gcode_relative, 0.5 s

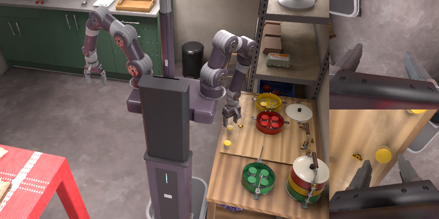R 184 -287 82, 0 -1 -100, -66 75 -1, 60. L 173 529 266, 0 0 -100, 0 100 0, 94. Base. Camera -1183 -337 1396, 71 23 -67, 27 -96 -5

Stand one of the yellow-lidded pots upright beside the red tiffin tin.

T1 G91 G1 X-0.1 Y-1.8 Z-0.5
